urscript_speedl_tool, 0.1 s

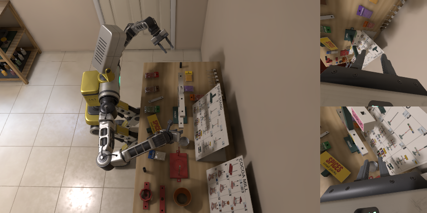R 63 1183 590, 51 66 56, 86 -35 -38, 26. L 19 1054 1136, 60 65 -47, 80 -52 30, 44. Base. Camera 1402, -3 84 54, 100 4 0

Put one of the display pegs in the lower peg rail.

speedl(in_tool([0.000, 0.000, 0.000, 0.00, 0.00, 0.00]), a=5) # right
rq_move(194) # right
speedl(in_tool([0.000, 0.000, 0.000, 0.00, 0.00, 0.00]), a=5) # left
rq_move(152) # left
set_base([0.015, 0.001, -0.19])
